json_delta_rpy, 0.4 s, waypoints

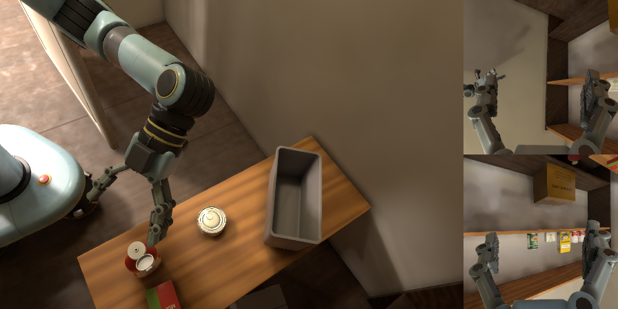R 605 -227 341, 72 48 -50, -56 83 -1, 104. L 587 342 434, 34 -69 -64, 89 45 0, 104. Camera 780 367 928, -37 34 -86, 52 84 11

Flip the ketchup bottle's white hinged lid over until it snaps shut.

{"right": {"position": {"x": -0.1, "y": 0.0, "z": -38.2}, "rotation": {"roll": 0.0, "pitch": -0.1, "yaw": 0.0}}, "left": {"position": {"x": 0.2, "y": 0.6, "z": -38.5}, "rotation": {"roll": 0.0, "pitch": -0.2, "yaw": 0.1}}}
